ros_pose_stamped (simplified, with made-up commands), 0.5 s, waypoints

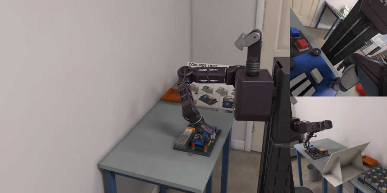R 250 20 64, 1 0 -100, -100 1 -1, 21, tips 12 14 105, 12 60 105, 6 36 63, -8 34 55, -18 33 50. Base. Camera 288 1503 992, 17 -90 -41, -98 -17 -5
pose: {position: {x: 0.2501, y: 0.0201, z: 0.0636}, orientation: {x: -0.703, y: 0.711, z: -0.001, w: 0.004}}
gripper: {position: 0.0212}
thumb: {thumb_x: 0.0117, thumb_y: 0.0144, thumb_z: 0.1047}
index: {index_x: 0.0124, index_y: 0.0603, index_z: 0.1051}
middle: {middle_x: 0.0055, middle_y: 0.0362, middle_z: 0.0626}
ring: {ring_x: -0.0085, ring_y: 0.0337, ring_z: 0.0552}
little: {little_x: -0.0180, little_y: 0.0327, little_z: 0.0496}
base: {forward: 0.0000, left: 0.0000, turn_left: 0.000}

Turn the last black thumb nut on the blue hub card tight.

pose: {position: {x: 0.2772, y: 0.0367, z: 0.0642}, orientation: {x: -0.703, y: 0.712, z: -0.001, w: 0.002}}
gripper: {position: 0.0165}
thumb: {thumb_x: 0.0131, thumb_y: 0.0196, thumb_z: 0.1044}
index: {index_x: 0.0124, index_y: 0.0604, index_z: 0.1051}
middle: {middle_x: 0.0047, middle_y: 0.0363, middle_z: 0.0618}
little: {little_x: -0.0178, little_y: 0.0329, little_z: 0.0496}
base: {forward: -0.0002, left: -0.0002, turn_left: 0.000}
